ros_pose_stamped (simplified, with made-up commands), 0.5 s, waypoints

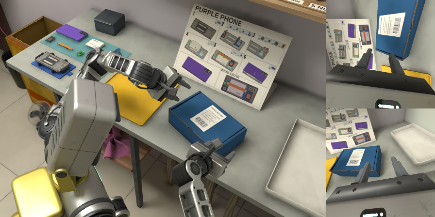R 478 -138 156, 85 31 -42, 34 -94 0, 60. L 483 116 183, 71 -3 -71, -70 3 -71, 50. Base. Camera 25 -558 973, 34 59 -73, 87 -49 1
right_pose: {position: {x: 0.4780, y: -0.1381, z: 0.1558}, orientation: {x: -0.832, y: -0.145, z: -0.528, w: 0.092}}
right_gripper: {position: 0.0596}
left_pose: {position: {x: 0.4827, y: 0.1157, z: 0.1831}, orientation: {x: -0.638, y: 0.667, z: -0.276, w: 0.267}}
left_gripper: {position: 0.0499}
base: {forward: 0.0000, left: 0.0000, turn_left: 0.000}

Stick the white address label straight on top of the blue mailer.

finished: true
